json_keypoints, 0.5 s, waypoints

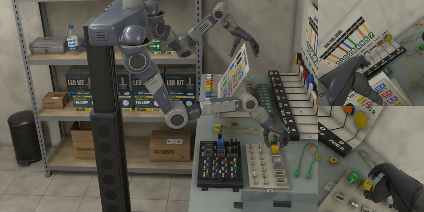R 637 -83 52, 4 0 -100, 100 1 4, 40, tips 15 19 124, 24 74 125, 6 74 125, -10 40 66, -22 39 59. L 511 302 322, 0 0 -100, -100 0 0, 96, tips 15 12 123, 21 -106 124, 4 -106 125, -13 -107 122, -28 -104 102. Base. Camera 406 -1758 1035, -14 89 -43, 99 13 -5
{"right": {"points": [631.8, -83.2, 171.6, 606.8, -83.4, 50.4, 666.9, -82.8, 53.0], "thumb": [15.1, 19.0, 124.3], "index": [24.1, 74.5, 125.5], "middle": [6.1, 74.0, 124.9], "ring": [-9.7, 40.2, 66.2], "little": [-21.5, 39.2, 59.3]}, "left": {"points": [510.9, 302.5, 442.1, 452.6, 302.3, 322.3, 568.6, 302.3, 322.0], "thumb": [15.1, 12.0, 123.1], "index": [21.1, -105.7, 124.2], "middle": [4.0, -106.2, 125.3], "ring": [-12.5, -106.9, 121.5], "little": [-28.1, -104.4, 102.2]}, "base": [0.0, 0.0, 0.000]}

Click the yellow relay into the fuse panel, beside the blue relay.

{"right": {"points": [630.4, -83.3, 157.9, 605.8, -83.5, 36.5, 666.6, -83.0, 39.5], "thumb": [14.8, 18.6, 124.3], "middle": [6.1, 74.4, 124.9], "ring": [-9.8, 40.1, 66.1], "little": [-20.9, 38.7, 59.8]}, "left": {"points": [510.2, 302.3, 442.4, 452.0, 302.2, 322.5, 568.0, 302.3, 322.3]}, "base": [0.5, 0.4, 0.000]}
